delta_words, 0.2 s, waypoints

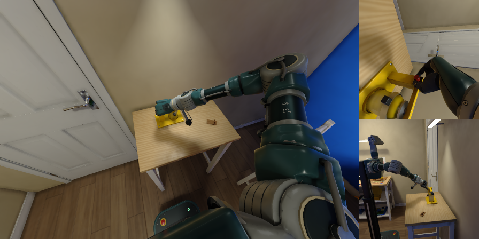R -108 516 474, -29 71 64, -92 -1 -40, 4, tips 17 34 124, 16 62 125, 7 45 63, -10 43 56, -22 42 51. Camera 650, 0 78 62, 100 0 0

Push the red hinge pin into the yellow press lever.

R down 1 away 1 tipaway 1 close 4t500513496i502487496m500500500r500500500l501499501
